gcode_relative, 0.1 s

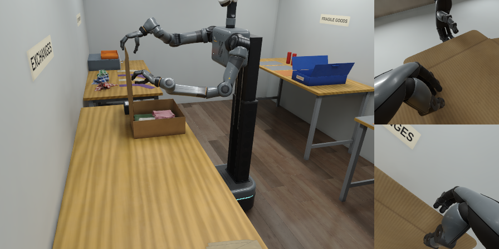R 730 -50 540, 31 0 -95, 95 -2 31, 60, tips 17 8 124, 27 85 125, 6 85 125, -16 85 121. L 716 110 379, 81 -40 -42, -38 19 -91, 14, tips 17 -32 123, 25 -62 125, 6 -62 125, -14 -62 121. Base. Camera 899 1868 860, -26 -87 -41, -96 28 1

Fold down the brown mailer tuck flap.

T1 G91 G1 X-0.6 Y0.2 Z-6.8 A0.0 B0.0 C0.0 S60.1
T2 G91 G1 X2.2 Y-0.7 Z0.1 A0.0 B0.0 C0.0 S13.4
